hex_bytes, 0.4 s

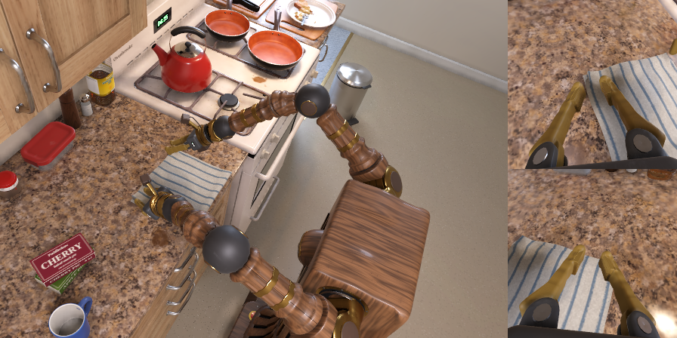R -102 1061 912, -77 63 6, 28 25 93, 25. L -159 1061 703, -50 65 57, 52 -29 80, 25. Camera 1128, 12 77 62, 99 -16 0

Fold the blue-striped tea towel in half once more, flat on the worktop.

80272E8367788E6744B737AE82978889689886BB72
